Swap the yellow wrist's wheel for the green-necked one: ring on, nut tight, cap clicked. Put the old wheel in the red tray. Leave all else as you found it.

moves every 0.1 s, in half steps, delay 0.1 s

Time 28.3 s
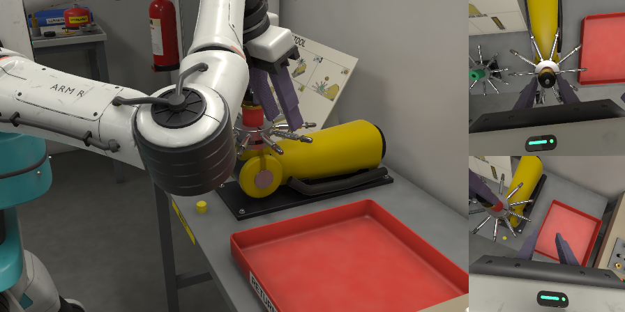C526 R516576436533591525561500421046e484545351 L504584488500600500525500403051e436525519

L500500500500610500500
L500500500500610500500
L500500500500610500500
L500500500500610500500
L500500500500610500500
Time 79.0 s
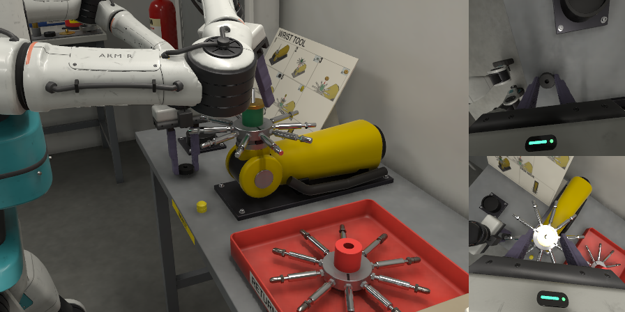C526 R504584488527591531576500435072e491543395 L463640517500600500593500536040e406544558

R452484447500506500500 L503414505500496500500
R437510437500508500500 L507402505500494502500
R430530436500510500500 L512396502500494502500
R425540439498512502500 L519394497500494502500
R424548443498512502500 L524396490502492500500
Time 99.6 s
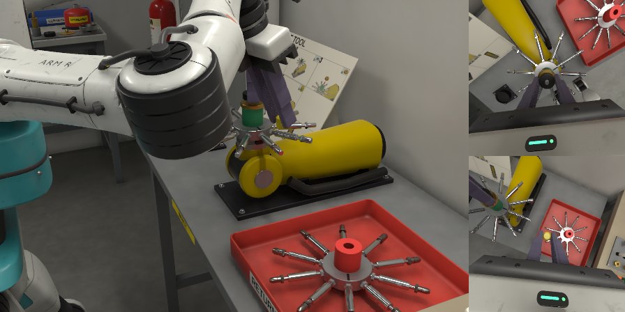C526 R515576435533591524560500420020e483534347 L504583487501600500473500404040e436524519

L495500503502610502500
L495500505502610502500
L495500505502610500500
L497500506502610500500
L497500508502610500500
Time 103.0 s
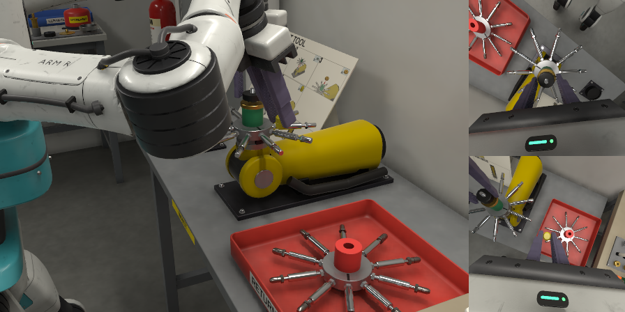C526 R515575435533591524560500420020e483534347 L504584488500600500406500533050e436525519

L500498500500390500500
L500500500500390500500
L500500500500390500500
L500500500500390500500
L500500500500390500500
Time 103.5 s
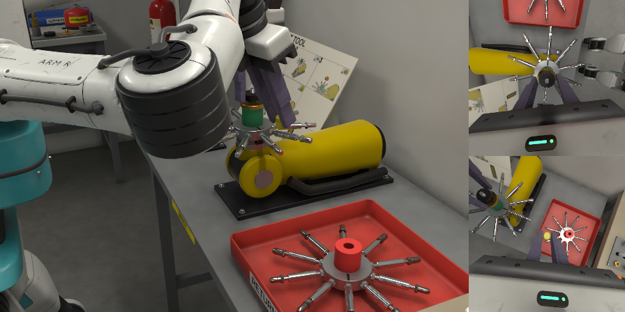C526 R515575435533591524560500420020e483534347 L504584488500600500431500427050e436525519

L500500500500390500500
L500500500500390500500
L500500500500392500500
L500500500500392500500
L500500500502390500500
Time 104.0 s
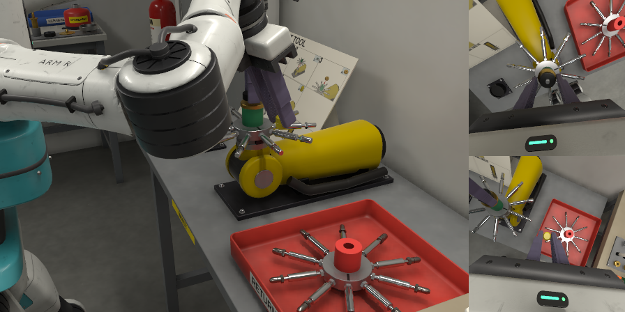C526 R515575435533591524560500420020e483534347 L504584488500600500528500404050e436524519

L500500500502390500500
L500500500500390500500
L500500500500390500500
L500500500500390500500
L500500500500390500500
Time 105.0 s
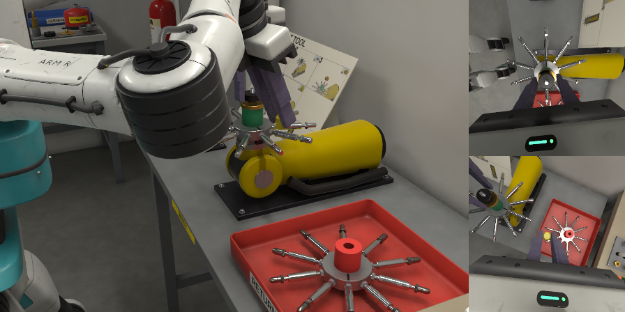C526 R515575435533591524560500420020e483534347 L504584488500600500585500553050e436522519

hold
L500500500500502500460
L500500500500502500460
L500500500500500500460
hold
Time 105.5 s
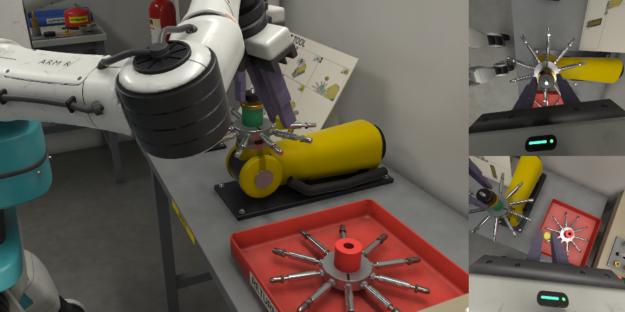C526 R515575435533591524560500420020e483534347 L504584488500600500583500555047e436522519

L498500500500500500460
L500500502500500500490
L500500502500510500490
L500500502500544500490
L500500502500580500500
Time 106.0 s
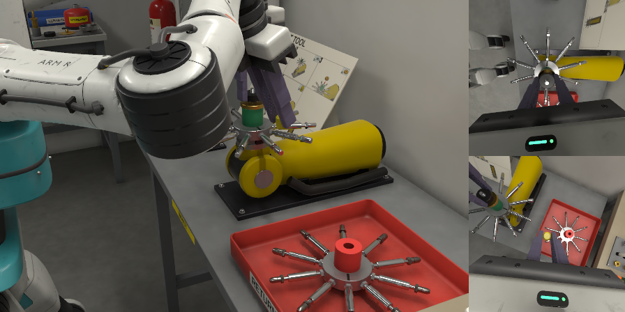C526 R515575435533591524560500420020e483534347 L504584488500600500590500543038e436522519

L500500500500600500500
L500500500500606500500
L500500500500610500500
L498500502500610500500
L498500502500610500500
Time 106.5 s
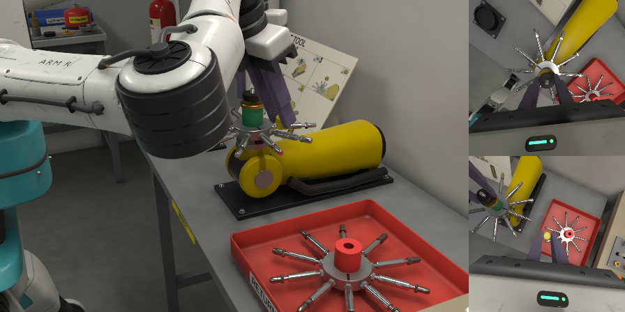C526 R515576435533591524560500420020e483534347 L504584488500600500590500456038e436523519

L498500502500610500500
L498500502500610500500
L498500502500610500500
L498500502500610500500
L497500504500610500500
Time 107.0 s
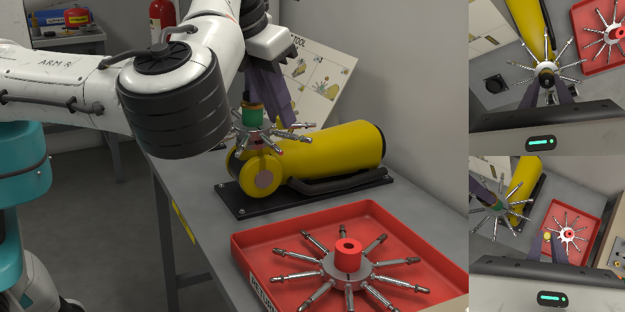C526 R515576435533591524560500420020e483534347 L504584488500600500497500400038e436524519

L497500504500610500500
L497500504500610500500
L497500504500610500500
L497500506500610500500
L497500506500610500500
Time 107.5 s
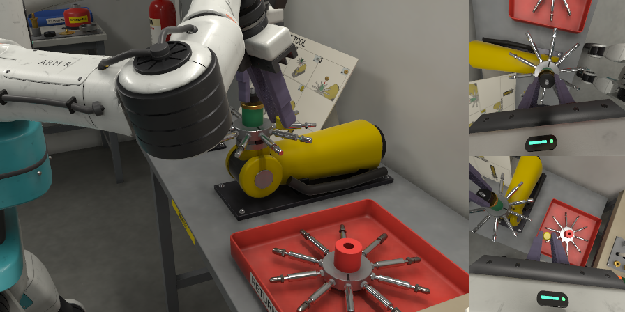C526 R515576435533591524560500420020e483534347 L504584487500600500418500443038e436525519

L497500506500608500500
L499500506500608500500
L499500506500610500500
L499500506500610500500
L499500506500610500500
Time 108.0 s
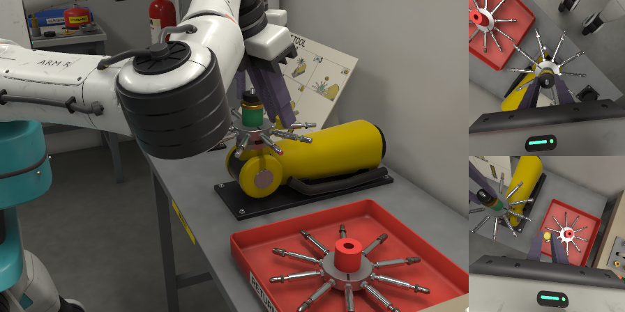C526 R515575435533591524560500420020e483534347 L504584487500600500409500542038e436526519

L501500506500610500500
L501500506500608500500
L501502504500602500500
L501500504500588500500
L501500504500550500500
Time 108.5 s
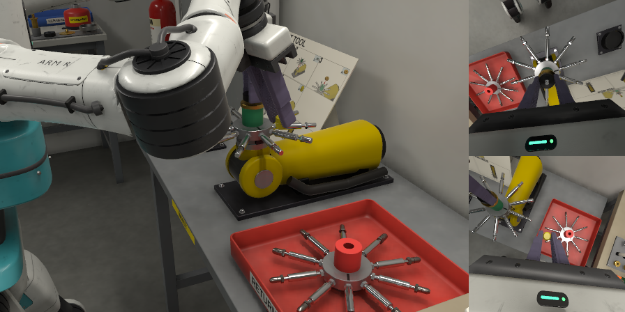C526 R515575435533591524560500420020e483534347 L504584488500600500494500600038e436526519

L501500504500516500500
hold
hold
L500500500500500500500
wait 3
L500500500500500500512
hold
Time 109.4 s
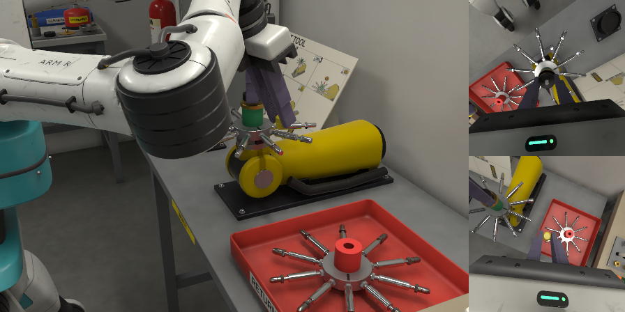C526 R515575435533591524560500420020e483534347 L504584488500600500502500600038e436526519

hold
hold
L500500500500494500500
L502500502500462500500
L502500502500426500500
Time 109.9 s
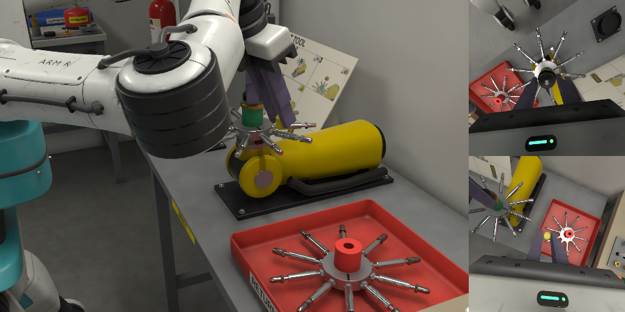C526 R515575435533591524560500420020e483534347 L504584488500600500490500599050e436526519

L500500502500404500500
L500500500500394500500
L500500500500390500500
L500500500500390500500
L500500500500390500500
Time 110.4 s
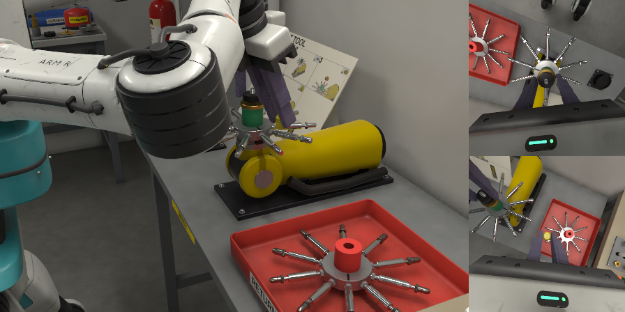C526 R515575435533591524560500420020e483534347 L504584488500600500411500547050e436526519

L500500500500390500500
L500500500500390500500
L500500500500390500500
L500500500500390500500
L500500500500390500500
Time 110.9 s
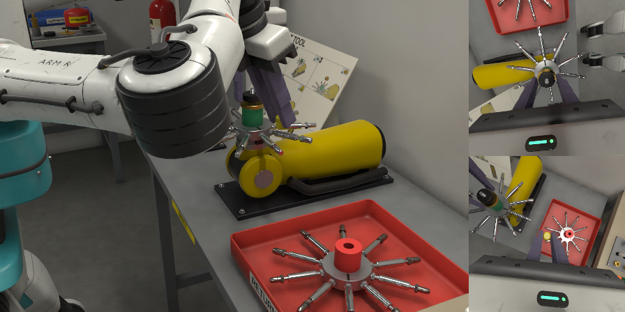C526 R515575435533591524560500420020e483534347 L504584488500600500415500447050e436525519

L500500500500392500500
L500500500500392500500
L500500500500390500500
L500500500500390500500
L500500500500390500500
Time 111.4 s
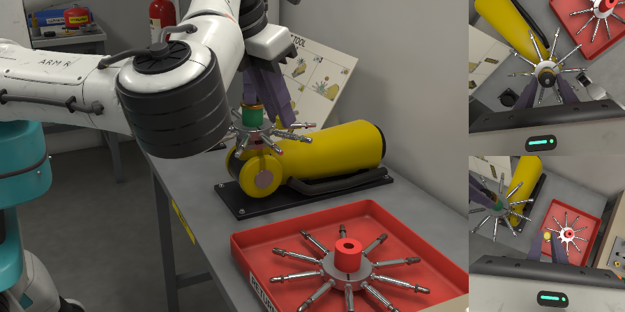C526 R515575435533591524560500420020e483534347 L504584488500600500493500400050e436525519

L500500500502390500500
L500500500502390500500
L500500500500390500500
L500500500500390500500
L500500500500390500500
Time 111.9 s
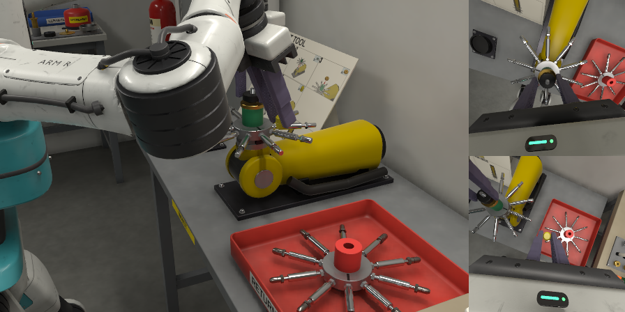C526 R515575435533591524560500420020e483534347 L504584488500600500588500452050e436524519

L500500500500390500500
L500500500500392500500
L500500500500396500500
L500500500500406500500
L500500500500442500500
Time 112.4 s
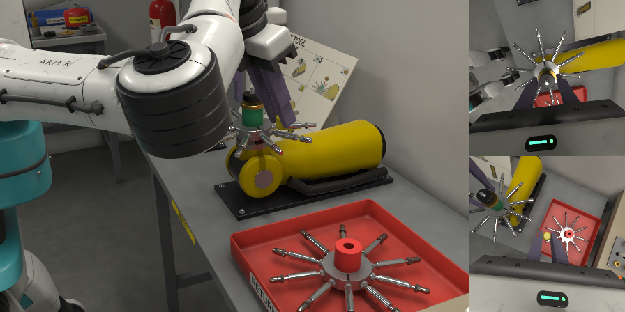C526 R515575435533591524560500420020e483534347 L504584488500600500592500540050e436523519

L500500500500478500500
hold
hold
L500500500500502500460
L500500500500502500460
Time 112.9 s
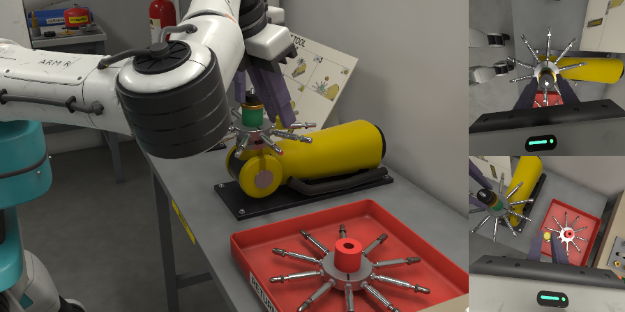C526 R515575435533591524560500420020e483534347 L504584488500600500583500555050e436523519

L500500500500500500460
hold
L500500500500500500460
L500500500500500500490
L500500500500504500490
L500500500500536500490
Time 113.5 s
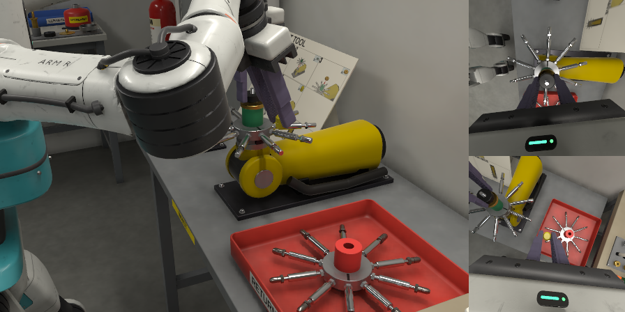C526 R515575435533591524560500420020e483534347 L504584488500600500583500555040e436523519

L500500500500576500500
L500500500500598500500
L500500500500606500500
L500500500500610500500
L498500500500610500500
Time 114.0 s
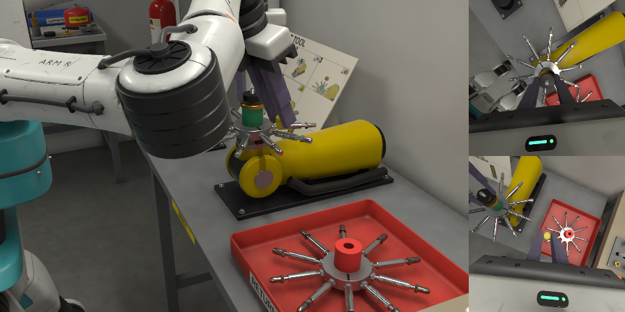C526 R515576435533591524560500420020e483534347 L504584488500600500599500490040e436524519

L498500500500610500500
L498500502500610500500
L498500502500610500500
L496500501500610500500
L496500501500610500500
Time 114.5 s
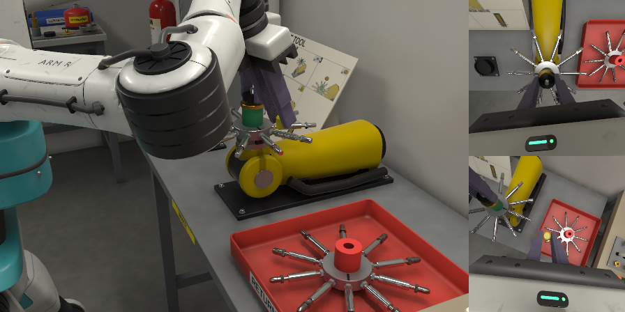C526 R515576435533591524560500420020e483534347 L504584488500600500532500405040e436525519

L495500503500610500500
L495500503500610502500
L495500503502610502500
L495500505502610500500
L497500506502608500500
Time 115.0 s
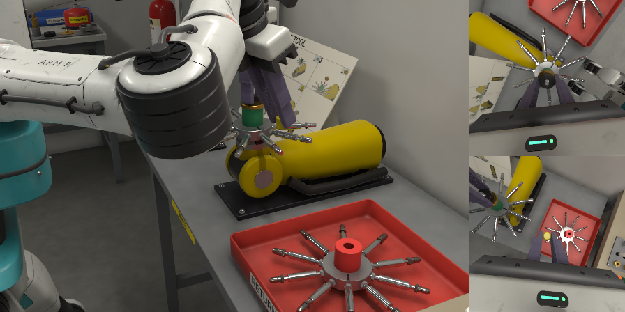C526 R515576435533591524560500420020e483534347 L504584487501600500442500418040e436525519

L497500506502604500500
L497500506502596500500
L497500506502570500500
L499500506502544500500
L499500508502532500500
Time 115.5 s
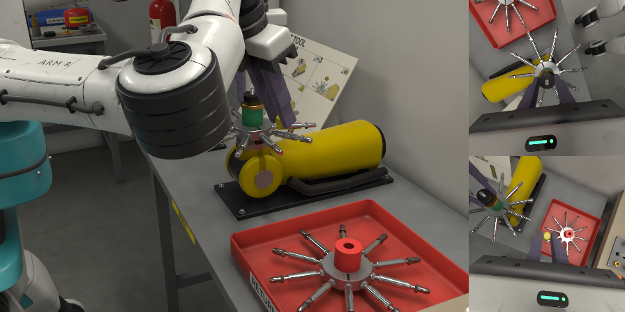C526 R515576435533591524560500420020e483534347 L504584487500600499400500497040e436526519

L499500508502528500500
L499500508502528500500
L499500506502528500500
L499500506502528500500
L499500506502528498500
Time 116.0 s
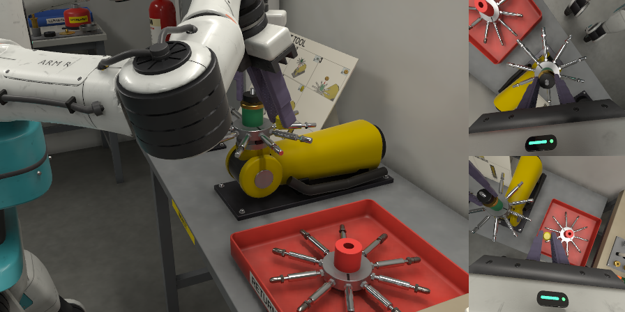C526 R515575435533591524560500420020e483534347 L504584487500600499403500523040e436526519

L499500506502530500500
L500500500500494500500
hold
hold
hold
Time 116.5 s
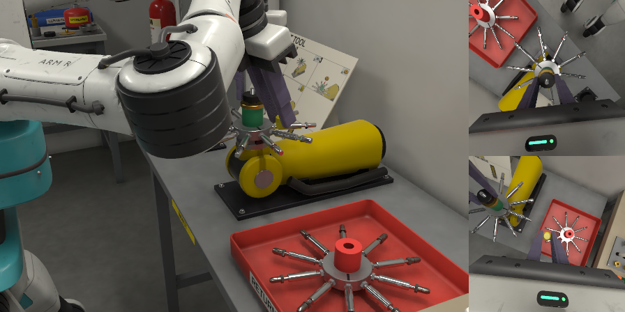C526 R515575435533591524560500420020e483534347 L504584488500600500404500528040e436526519

hold
L498500498500504500500
L498500498500510500500
L498500498500514500500
L498500498500516500500
hold
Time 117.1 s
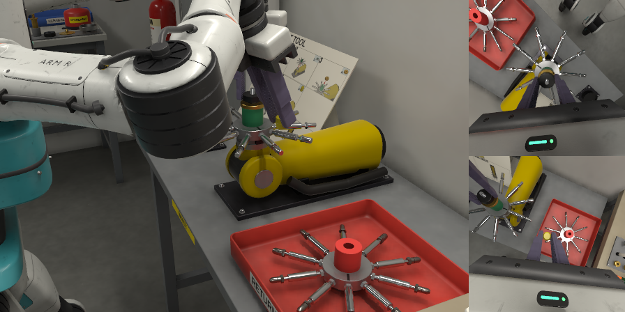C526 R515576435533591524560500420020e483534347 L504584488500600500406500533040e436526519

hold
L498500498498506502526
hold
L498500498500506500500
hold
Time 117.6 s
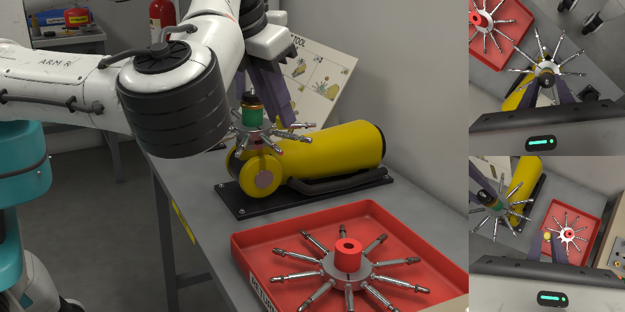C526 R515575435533591524560500420020e483534347 L504584487500600499407500535057e436526519

L502500502
hold
L500496502
L500476500
R499498504 L500456502500498500500
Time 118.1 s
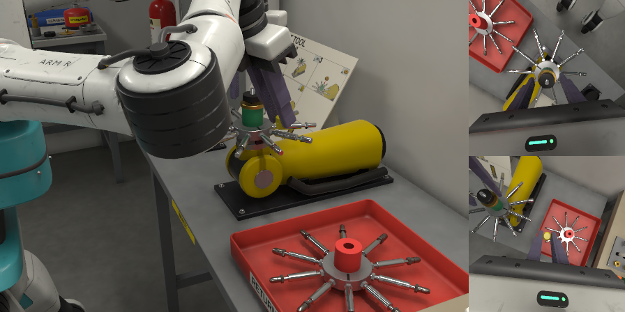C526 R515576435533591524560500420020e483534347 L504583487500600499407500537066e436526519

R494492523500498500500 L493442507496484501500
R490486549500496500500 L483440515491464503500
R486480575500492500500 L470450536486440502500
R481474590500490500500 L457464552480424501500
R477470600500488498500 L454476559478416498500
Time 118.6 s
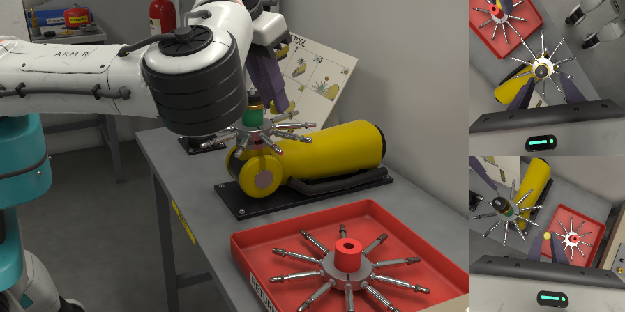C526 R512571450531591526564500424020e489531361 L498568494502599489400501495066e430520530

R477470602500488498500 L454486557478414496500
R479474600502488500500 L456494556479414492500
R479480602502486500500 L460496556479414490500
R479492600502488498500 L462496561482414487500
R481508592502490498500 L461496564485414483500
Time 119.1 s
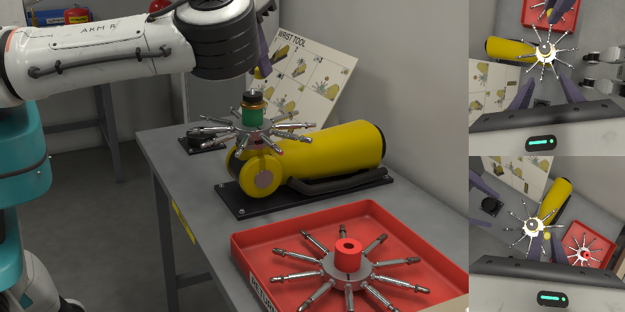C526 R506566478528592529573500432020e491527387 L487566511525595480435501424066e406525557

R485524564502492498500 L456498570489414482500
R492534537 L454498571492420485500
R498536514 L460498560494438487500
R499534504 L470498546497458491500
R500522500 L484500526499478496500
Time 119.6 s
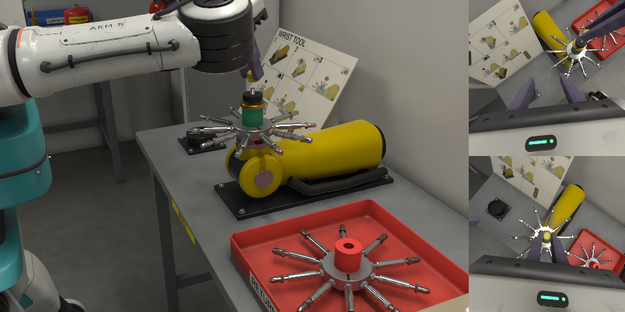C526 R504574488527591531575500434020e491531395 L476565528546589497494499400066e383527568

L494500509
hold
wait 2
R500502500
R500506500
R500510500498498502500
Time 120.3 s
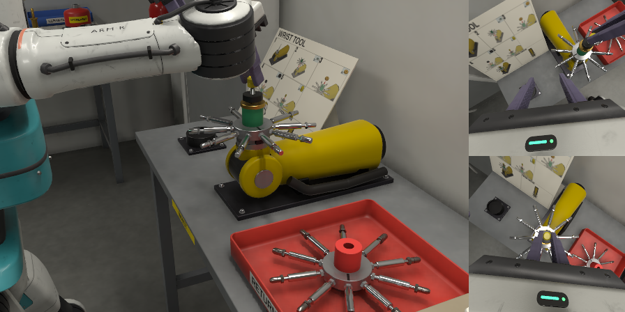C526 R504575488527591531575500434020e491531394 L475565529547588498497499400066e382527568

R500510500
R500512500500500500500
R500512500
R500510500
R500512500
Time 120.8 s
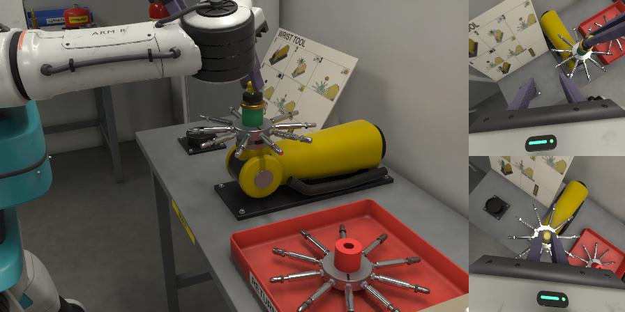C526 R504578488527591531576500435020e491533394 L475565529547588498497499400066e382527568

R500518500
R500522500
R500526500
R502502502500500500500
R502502500498500502500
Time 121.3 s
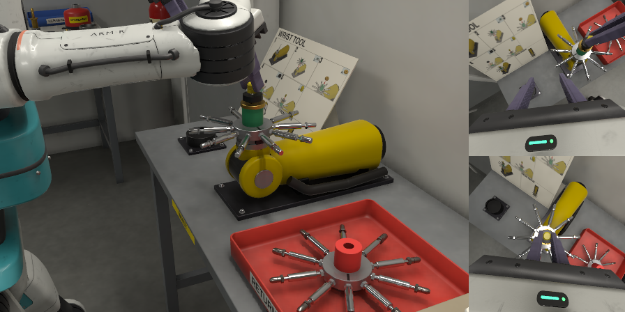C526 R504578488528591532576500434020e491533394 L475565529547588498497499400066e382527568

hold
hold
hold
hold
R500498500
R500496500
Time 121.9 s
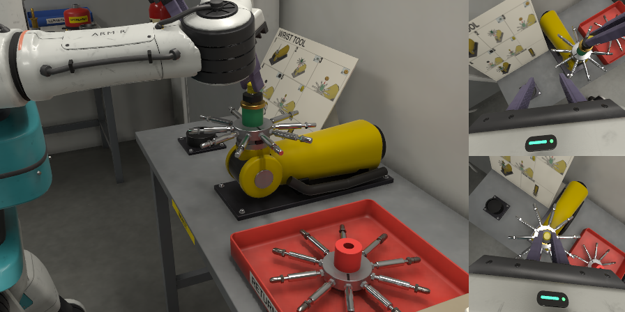C526 R504578488527591531576500435020e491533394 L475565529547588498497499400066e382527568

R500494500498500500500
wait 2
R500500500
hold
R500500500500500500500
hold
R500500500500500500526
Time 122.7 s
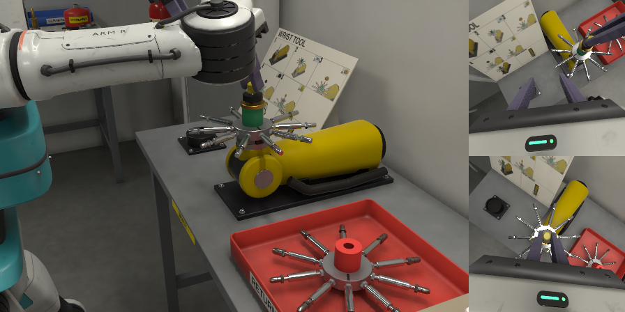C526 R504578488526591531576500435020e491533394 L475565529547588498497499400066e382527568

hold
hold
hold
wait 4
R496492497
R493474493
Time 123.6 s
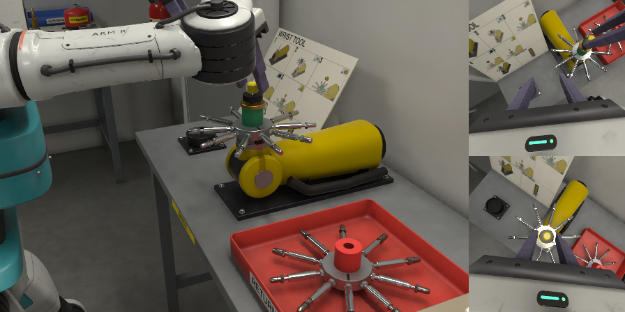C526 R504578488526591531576500435046e491532394 L475565529547588498497499400066e382527568

R490458486
R483452479
R476454472
R466458460
R456462448
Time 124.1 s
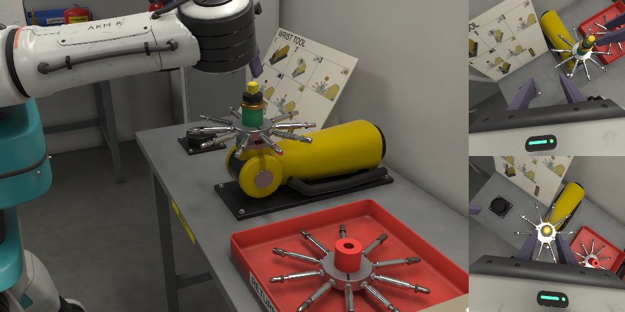C526 R500568484527591531576500435046e491528391 L475565529547588498497499400066e382527568

R451466441
R453472444
R462478457
R476486472
R488494486
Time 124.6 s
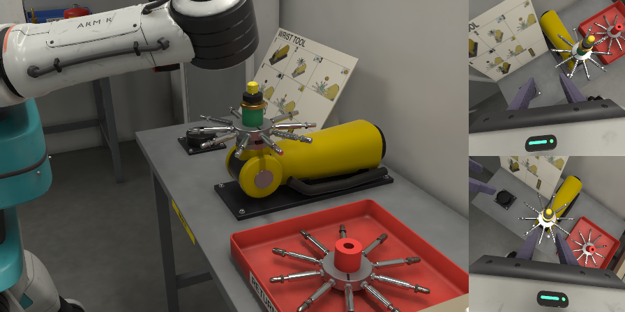C526 R488558469527591531576500435046e491523381 L475565529547588498497499400066e382527568

hold
hold
hold
hold
hold
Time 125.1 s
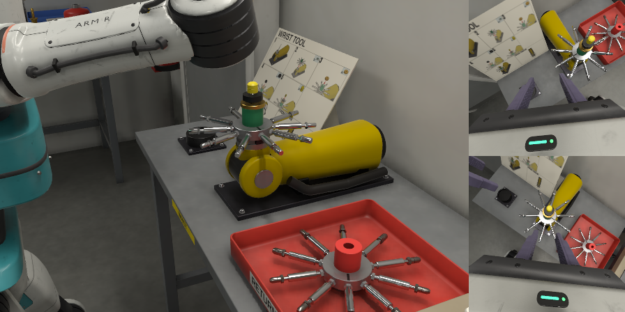C526 R487558468526591531576500435046e491523380 L475565529547588498497499400066e382527568

hold
hold
hold
hold
hold
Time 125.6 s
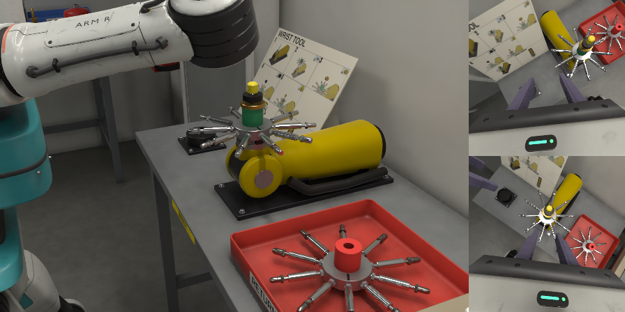C526 R487558468526591531576500435046e491523381 L475565529547588498497499400066e382527568

hold
hold
hold
hold
hold
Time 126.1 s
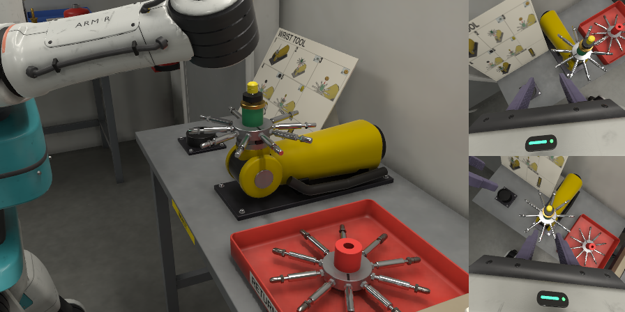C526 R487558468526591531576500435046e491523381 L475565529547588498497499400066e382527568

done
